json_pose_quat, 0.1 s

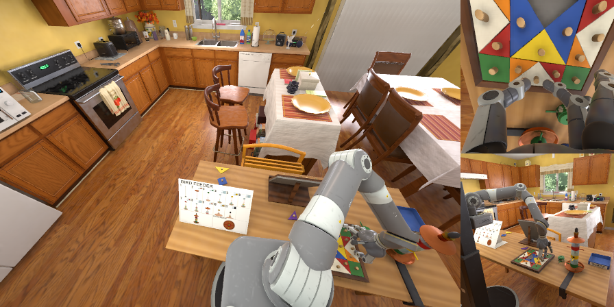R 256 -485 56, 5 1 -100, 100 2 5, 22, tips 0 -25 176, 30 112 167, 0 21 178, -30 108 169. Base. Camera 18 164 1003, 66 7 -75, 11 -99 0
{"arm": {"position": [0.256, -0.485, 0.056], "rotation": [0.014, 0.699, 0.715, 0.019], "gripper": 0.022, "thumb": [0.000, -0.025, 0.176], "index": [0.030, 0.112, 0.167], "middle": [0.000, 0.021, 0.178], "ring": [-0.030, 0.108, 0.169]}, "base": [0.000, 0.000, 0.000]}

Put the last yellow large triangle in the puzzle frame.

{"arm": {"position": [0.256, -0.485, 0.090], "rotation": [0.013, 0.699, 0.715, 0.019], "gripper": 0.023, "thumb": [0.000, -0.025, 0.175], "index": [0.030, 0.123, 0.158], "ring": [-0.030, 0.119, 0.161]}}
